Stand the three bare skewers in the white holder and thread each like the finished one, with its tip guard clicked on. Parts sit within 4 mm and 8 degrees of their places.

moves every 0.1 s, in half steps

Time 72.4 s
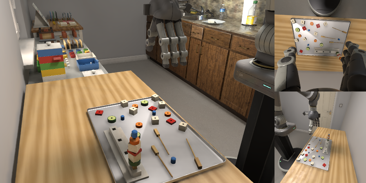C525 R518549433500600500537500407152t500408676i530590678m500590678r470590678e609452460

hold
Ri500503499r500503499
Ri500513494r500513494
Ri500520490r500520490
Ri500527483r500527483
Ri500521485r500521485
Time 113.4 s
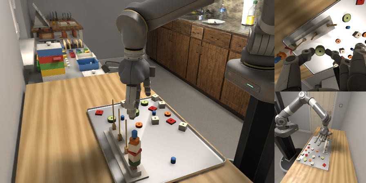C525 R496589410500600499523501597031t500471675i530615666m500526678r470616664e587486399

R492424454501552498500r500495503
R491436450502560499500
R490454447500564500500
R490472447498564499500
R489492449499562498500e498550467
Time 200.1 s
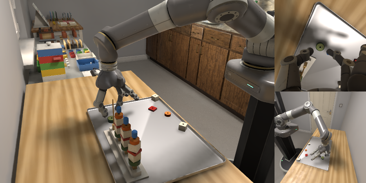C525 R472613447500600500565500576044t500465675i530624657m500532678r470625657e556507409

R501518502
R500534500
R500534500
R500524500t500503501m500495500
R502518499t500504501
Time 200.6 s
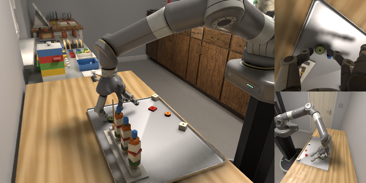C525 R472620448500600500565500576042t500466676i530624657m500531678r470625657e554511409

R500516500t500504500m500495500
Rt500506500m500495500
Rt500505500m500495500
Rt500505500m500495500
Rt500501499m500498499
R500498500t500503499i500496503m500495498r500497503
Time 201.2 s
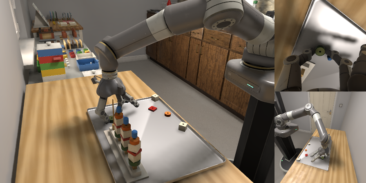C525 R472622448500600500565500576030t500472676i530624657m500525678r470625657e553512409

R501472498i500493506r500494505
R501440496i500492506m500495499
R503414489500506500500i500493506r500495504
R506404477500512500500i500493505r500495504
R508400470500514500500r500494504e536462489
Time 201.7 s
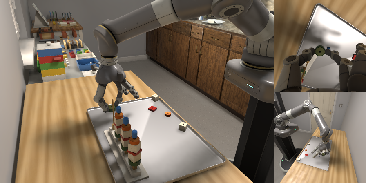C525 R473605445499600500568501573030t500472676i530614665m500525678r470617663e559502408

R509400468499516498500
R506402467499518498500i500499501r500497502
R507406460499520498500r500498502
R513424441501528498500
R516450424502538499500
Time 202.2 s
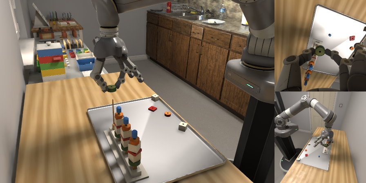C525 R476579433500600500582500558030t500472676i530611668m500525678r470612667e569494405

R517484426500538500500r500500499
R513508440499530498500
R507512469499516498500r500500499
hold
R502500499
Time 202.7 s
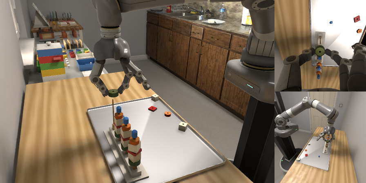C525 R478578420500600501593500538030t500472676i530611668m500525678r470611667e574498399

R500500500
R498504501
R495514512
R492526523
R493530519
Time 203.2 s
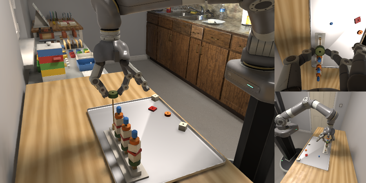C525 R478581423500600500592500538030t500472676i530611668m500525678r470611667e573499399

R496528507
R500534500
R500548500e495528485
R500566500e492538481
R500576500
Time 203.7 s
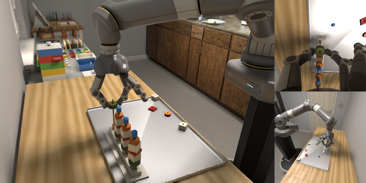C525 R477593424500600500592500538030t500472676i530611668m500525678r470611667e570505396

R500576500
R500570500m500497499r500500501
R502550501t500501500m500499500r500500501
R502528501t500499500m500501500r500499500
R500510500t500498500m500502500r500499500
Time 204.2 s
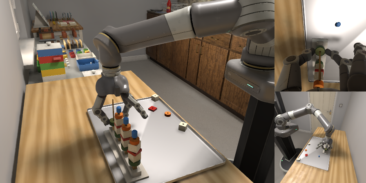C525 R477610424500600500592500538031t500471676i530611668m500525678r470611668e568513394

Rt500496500m500503500
Rt500495500m500504500
Ri500506495m500505500r500507495
Rt500498500i500510492r500510493
R500482500i500511492r500510493
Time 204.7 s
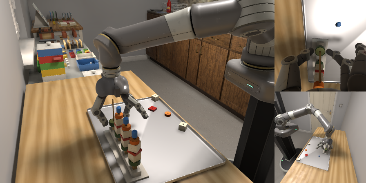C525 R477610424500600500592500538041t500466676i530616664m500531678r470616664e568514394

R500452500i500508494r500507494
R501424502i500504496r500505496
R501406502i500502498
R509406514
R521414533500496500500t500501500m500499500e522446518
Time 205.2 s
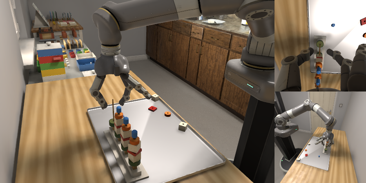C525 R478589425500600500592500538042t500466676i530621660m500532678r470624657e571502398

R536436556499492498500t500502499i500503497m500497499e524450518
R546460576499490498500t500504499i500500499m500495499r500495504
R551480585500490500500t500502500i500503497m500498500r500500499
R554488586499490498500t500503499i500502498m500497499r500497503
R554498586501490498500t500501500i500506495m500498500r500503498
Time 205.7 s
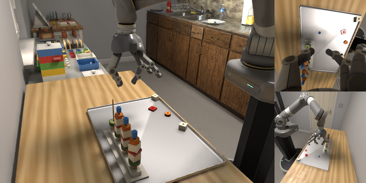C525 R491578445499600499589501546036t500469675i530619662m500528678r470623658e578488404

R554508586502490499500t500502500i500503497m500496500r500497503
R553522584502488499500t500501500i500505495m500499500r500501499
R552532582501490498500t500500501i500504497m500502501r500502498
R547546578501492498500
R543556573502490499500
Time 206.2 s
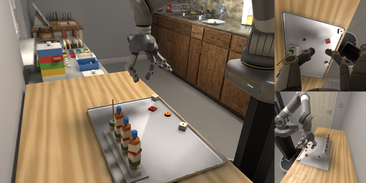C525 R505586469500600499583500555034t500470676i530624657m500527678r470624657e577481412

R542560569502490499500m500501500
R541562567500492500500
R541564567500492500500
R541564567502492499500
R537558558502494501500
